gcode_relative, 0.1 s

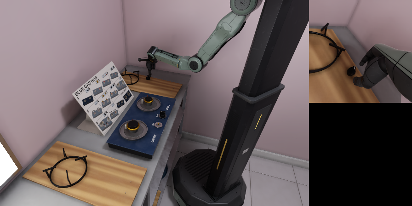R 693 149 72, 1 -1 -100, 89 -46 2, 28, tips 19 24 148, 20 89 150, 8 52 90, -13 48 79. Base. Camera -555 878 865, 67 -42 -61, -52 -85 1

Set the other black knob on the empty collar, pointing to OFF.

G91 G1 X1.6 Y0.7 Z-3.4 A0.0 B0.0 C0.0 S27.5
